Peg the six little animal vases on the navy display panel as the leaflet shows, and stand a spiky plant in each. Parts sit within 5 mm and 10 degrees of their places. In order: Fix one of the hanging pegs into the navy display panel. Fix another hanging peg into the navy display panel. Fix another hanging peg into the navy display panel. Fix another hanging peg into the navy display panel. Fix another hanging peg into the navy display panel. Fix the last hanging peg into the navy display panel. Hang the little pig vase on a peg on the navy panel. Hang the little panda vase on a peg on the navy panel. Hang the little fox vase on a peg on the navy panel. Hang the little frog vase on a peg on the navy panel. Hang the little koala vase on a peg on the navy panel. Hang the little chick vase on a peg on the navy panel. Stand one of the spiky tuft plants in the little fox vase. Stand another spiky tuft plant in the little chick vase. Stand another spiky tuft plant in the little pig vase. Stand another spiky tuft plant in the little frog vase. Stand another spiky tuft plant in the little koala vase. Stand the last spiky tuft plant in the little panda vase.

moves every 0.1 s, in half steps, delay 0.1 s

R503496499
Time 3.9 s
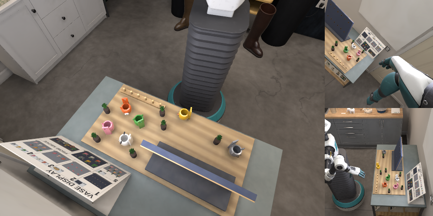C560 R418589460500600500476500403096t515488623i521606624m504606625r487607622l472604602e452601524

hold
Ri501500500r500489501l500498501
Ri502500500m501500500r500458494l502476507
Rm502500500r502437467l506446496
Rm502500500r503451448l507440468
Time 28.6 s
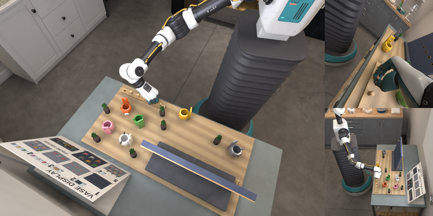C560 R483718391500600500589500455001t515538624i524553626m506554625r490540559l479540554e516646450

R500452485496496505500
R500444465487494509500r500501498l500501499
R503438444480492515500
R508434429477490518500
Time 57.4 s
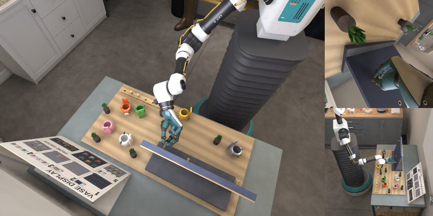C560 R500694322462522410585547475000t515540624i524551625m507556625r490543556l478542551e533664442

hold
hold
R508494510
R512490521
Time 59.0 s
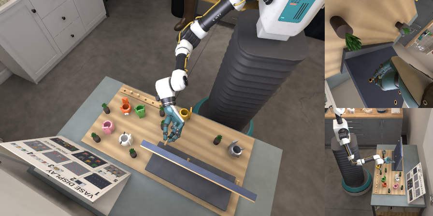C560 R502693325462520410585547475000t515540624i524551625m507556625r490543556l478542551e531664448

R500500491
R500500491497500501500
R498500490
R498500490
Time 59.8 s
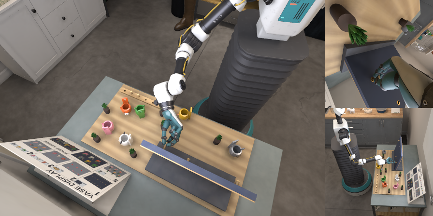C560 R501694322462518409584547475000t515540624i524551625m507556625r490543556l478542551e533664443

R499498493
R504496502
hold
hold
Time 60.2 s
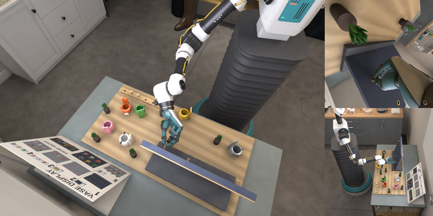C560 R501694322462518409584547475000t515540624i524551625m507556625r490543556l478542551e533665443

hold
hold
hold
R508494512
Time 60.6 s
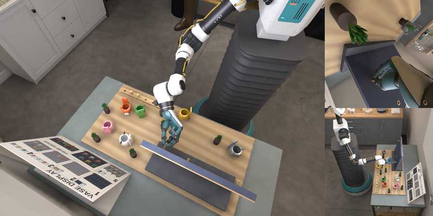C560 R501694322462518409584547474000t515540624i524551625m507556625r490543556l478542551e533665443

R512490521
R514490526
R513490524
R510492516
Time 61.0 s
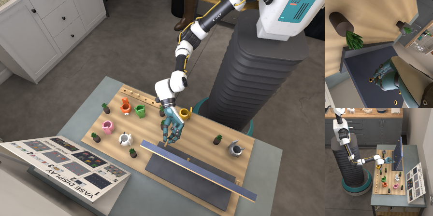C560 R503693326462518409584547474000t515540624i524551625m507556625r490543556l478542551e531664447

hold
hold
hold
hold
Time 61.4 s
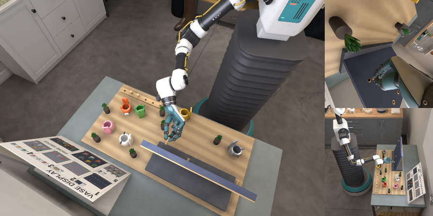C560 R503693327462518409584547474000t515540624i524551625m507556625r490543556l478542551e531663450

hold
R499498497
R497498492499498502500
R495498491
R495498491497498501500
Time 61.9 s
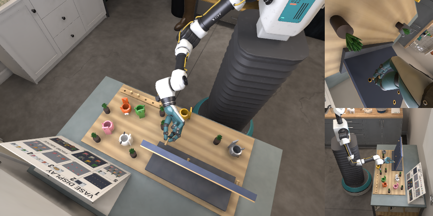C560 R503693326463518409584548475000t515540624i524551625m507556625r490543556l478542551e531663448

R495498491
R495498491
R495498491
R498500490
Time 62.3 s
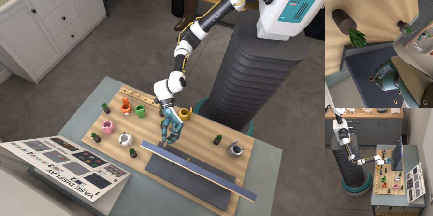C560 R501693324463517408584548475000t515540624i524551625m507556625r490543556l478542551e531663446

R498500490
R499500493
R499498493
R498500495
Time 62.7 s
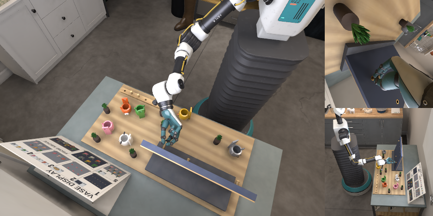C560 R500694322463517408584548475000t515540624i524551625m507556625r490543556l478542551e532664443

R499498493
R499498493
R498498490
R498500490
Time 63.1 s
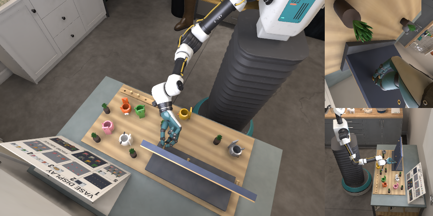C560 R499694320463517408584548475000t515540624i524551625m507556625r490543556l478542551e532664441

R498500490
hold
hold
R502496501
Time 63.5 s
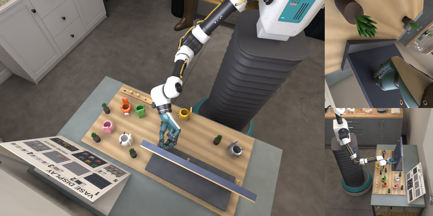C560 R498695319463517408584548475000t515540624i524551625m507556625r490543556l478542551e533664439

hold
Rt501509497m499495498
Rt501506498i499499499m499497498r500500501l501499501
R503496503t500497500i500507501m500503500r500497503l501497503
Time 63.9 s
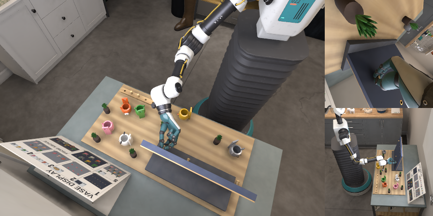C560 R498695319463517408584548475000t515540624i524552625m506556625r490543556l478542551e533664439

Rt500488500i500511501m500509500r500498508l501497505
Rt500486501i501511501m500510500r500498508l500499505
R507494508t500489500i499510499r500500506l500500503
R512490517t500496500i499505499r500500502l500500502
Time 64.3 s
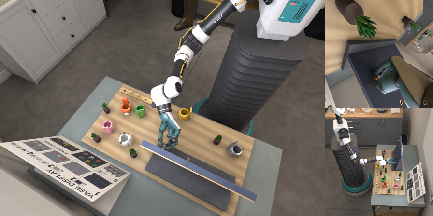C560 R498695319463517408584547475020t515529625i525563626m506566625r490540564l478539556e533664440

R518490523500498500500r500500501l500500502
R523494521r500500501
R527500512l500500502
R530508501m500499500l501500501
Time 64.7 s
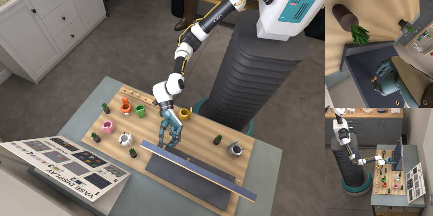C560 R501694323464517408585547476025t515527624i524567625m506567625r490540566l478539558e532664444

R525508494
R514506493
R504502491
R496502489
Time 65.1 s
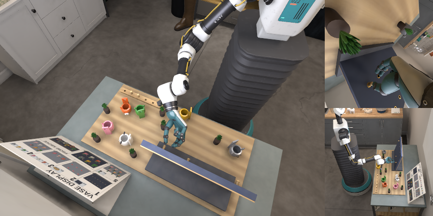C560 R506696322464517408585547476025t515527624i524567625m506567625r490540566l479539559e535666445

R496500489
R498498490
hold
hold
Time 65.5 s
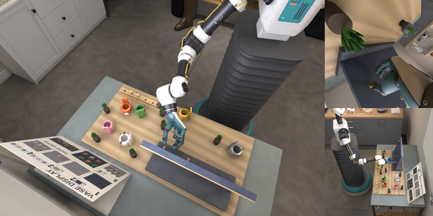C560 R505697320464517408585547476025t515527624i524567625m506566625r490540566l479539559e535667442

hold
R504492515502502496500
R502490529506504492500
R487490543514506484500
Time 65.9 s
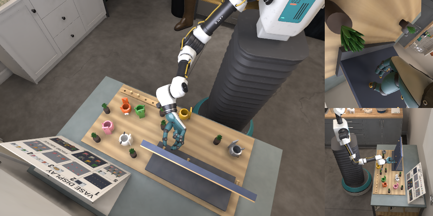C560 R505696322464518409585546475025t515527624i524567625m506566625r490540566l479539559e534666445

R471492546520508476500
R461494548521512472500
R458494549523514473500
R458492549523514473500
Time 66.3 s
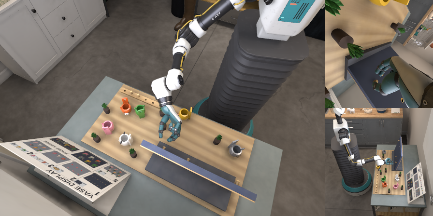C560 R499696330462534414590536475025t515527624i524567625m506566625r490540566l479539559e527660449

R460492550523514473500
R461492553525514474500
R463492553524514476500
R461490553524516476500
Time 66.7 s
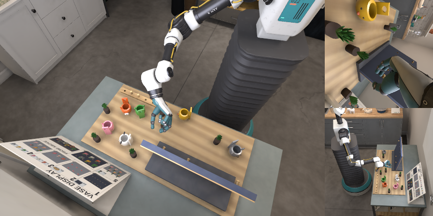C560 R489696343463558427593521470025t515527624i524567625m506566625r490540566l479539559e517647455

R462492555524518476500
R464492556524518476500
R466492557524518476500
R467492558524518476500
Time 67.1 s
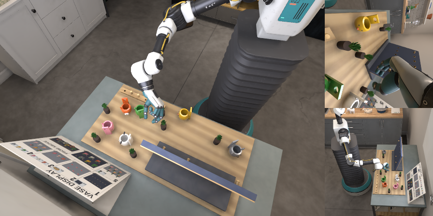C560 R482696354466573441592512462025t515527624i524567625m506566625r490540566l479539559e513640457

R468494560524520476500
R468496562523520478500
R469498563523520478500
R472502562523522478500
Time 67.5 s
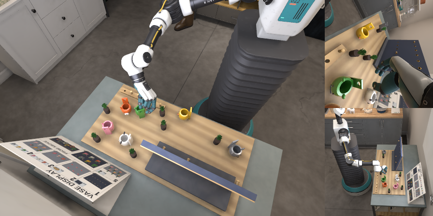C560 R475696367473587459587503451025t515527624i524567625m506566625r490540566l479539559e509631459

R471508564522524479500
R472514566522524481500
R474520567520524480500
R477526566520526480500
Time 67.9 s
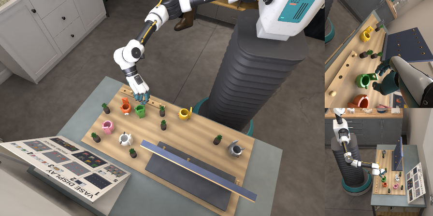C560 R468699383484596479576499436025t515527624i524567625m506566625r490540566l479539559e508627460

R479530565520528480500
R485532563519526482500
R487532558516524483500
R491530544514520489500
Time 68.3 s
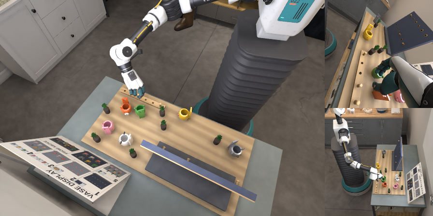C560 R464707397495600494563499422025t515527624i524567625m506566625r490540566l479539559e509630460

R497528527510514493500
R501516513505508498500
R505504504
hold
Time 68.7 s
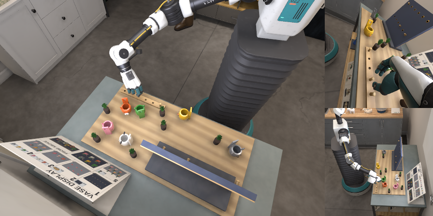C560 R462712402500600500555500417025t515527624i524567625m506566625r490540566l479539559e510633458

R504494500500500500500
hold
R504496500
R504498500t500505500i500496500m500495500
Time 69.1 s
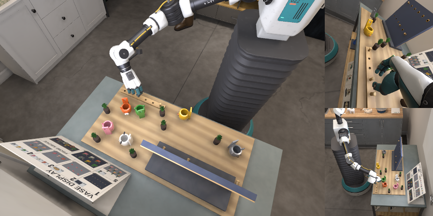C560 R463712402500600500555500417025t515527624i524567625m506566625r490540566l479539559e510634458

R506512501
R508526501t500505500i500496500m500495500
R508528501t500504500i500496500m500495500
R506522501t500504500i500496500m500495500
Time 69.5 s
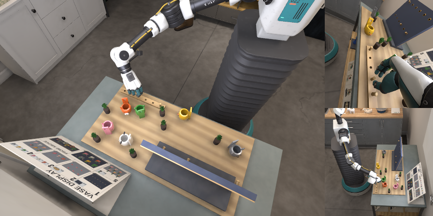C560 R463715402500600500555500417016t515532624i524563625m506562625r490540566l479539559e511636456

R504512502t500504500i500496500m500495500
R506506501t500504500i500496500m500495500
Rt499505500i500496500m500495500
Rt499505500i500495500m500495500
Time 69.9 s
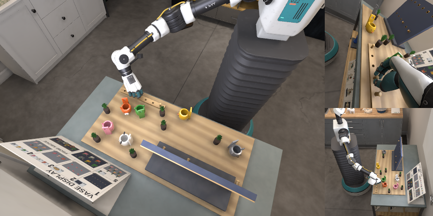C560 R463720402500600500555500417004t516537625i524557625m506554626r490540566l479539559e512640453

Rt500502499i500499500m500499499
Rt501506498i499498499m500498498r500500499l500500499
Rt501509497i499496498m500497498r500500497l500500497
Rt501508497
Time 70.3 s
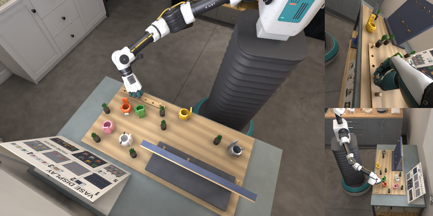C560 R463720402500600500555500417001t515539624i524557626m506552625r490540566l479539559e512640453

Ri499495498r500500497l501500497
Rt501504499m500499500r500500497
Rr500500497l500500498
Rt501505499r500501497l500501498
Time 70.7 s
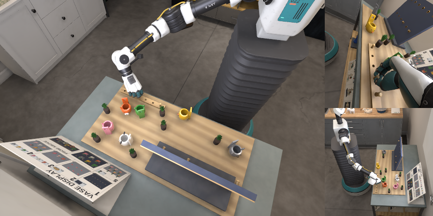C560 R463720402500600500555500417000t515539624i524556625m506551625r490540561l479540555e512640453

hold
R506494501
hold
R506494501
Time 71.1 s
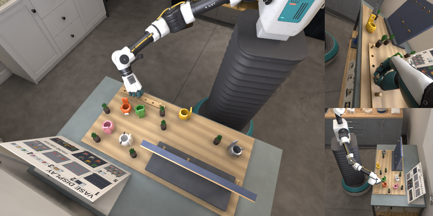C560 R463719402500600500555500417000t515539624i524556625m506551625r490541559l479541553e512639453

hold
hold
R506480501
R507464499
R512450488497494503500
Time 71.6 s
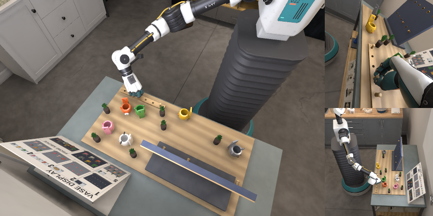C560 R463717402500600500555500417000t515539624i524556625m506551625r490541559l479541553e511637456

R522444470494488504500
R536440450492484503500
R547440435489482504500
R553444427486480507500
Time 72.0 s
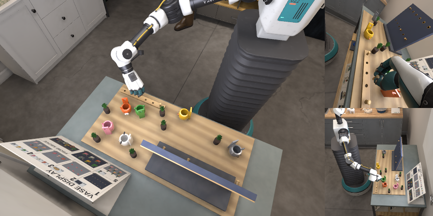C560 R468707394498600496562498422000t515539624i524556625m506551625r490541559l479541553e509629460

R559448423485480509500
R563456419482482510500t502506498i499494498r500501499
R566464418480484511500t502507497l500501499
R567472419477484512500t502508497i498494498r500501498
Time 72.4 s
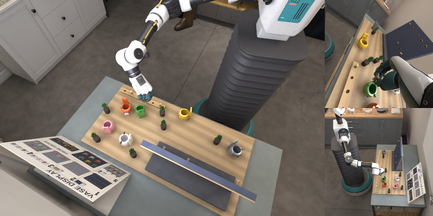C560 R479697377493598484573494432000t515539624i524556625m506551625r490541559l479541553e508628461

R569478419475484513500l500501498
R573484421474484514500i498493498r499501498
R575488422471486515500
R577492423471488515500
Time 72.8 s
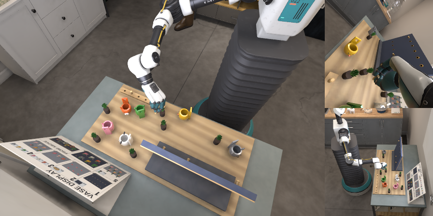C560 R491694361487594468580491441000t516540624i524557626m506551625r490542557l478542551e510633459

R578496423469488515500
R580498424468488516500t501506499
R579500426468490516500t501504499i499494498m500501500l500500501
R580502429468492518500r500500501l500499501
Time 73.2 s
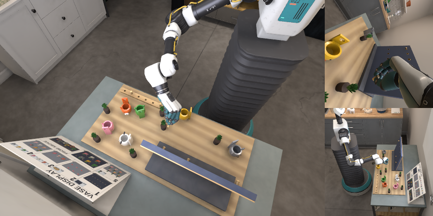C560 R507693344480583448586489450000t515539624i524556626m506551625r490543556l478542551e518649455

R584502430466492517500t502505498
R586502431466494517500i498495498r500500501l501499501
R586502431468496518500
R588502432469498521500
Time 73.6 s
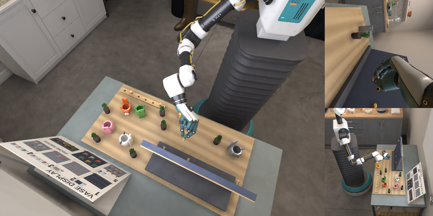C560 R525693327474563427590489458000t515539624i524556626m506552625r490542558l478541552e540670445

R589500435469498521500
R587500438469500521500
R583500443471502520500
R574498452477504518500
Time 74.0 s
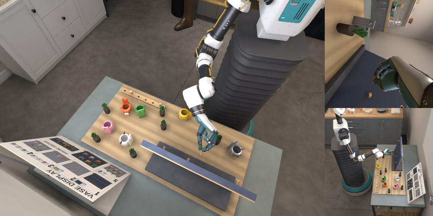C560 R541692314467543416592493461000t516539624i524557626m506552625r490542558l479541553e557678438

R561496457479504517500
R539500463485504513500
R518502469490502508500
R506500483
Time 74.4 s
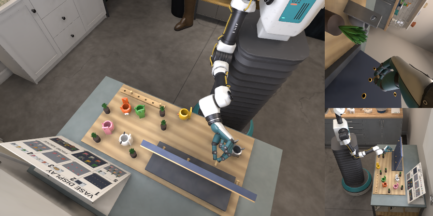C560 R553692303460525412591499459000t516539624i524557626m506552625r490542558l479541553e575681430

hold
R504498502500500500500
hold
R503496499
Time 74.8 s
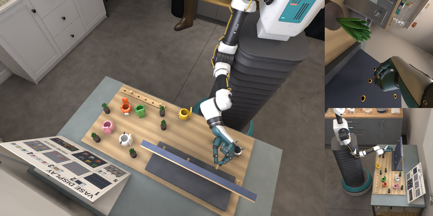C560 R553692302460523411591499459000t516539624i524557626m506552625r490542558l479541553e575681429

R497498492505500498500
R491498487509498495500
R490498484
R494500489503500497500
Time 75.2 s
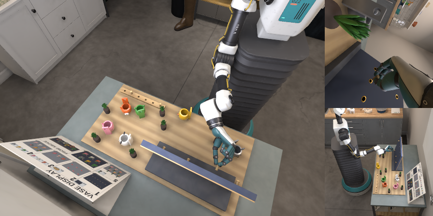C560 R552693300461527412591499459000t516539624i524557626m506552625r490542558l479541553e573680426

R499500493
R502496496
hold
hold
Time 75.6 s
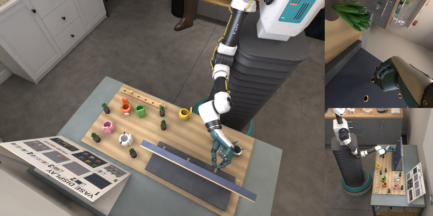C560 R551693298461529412591498459000t516539624i524557626m506552625r490542558l479541553e573679425

R502498501
hold
hold
R500496500499498502500
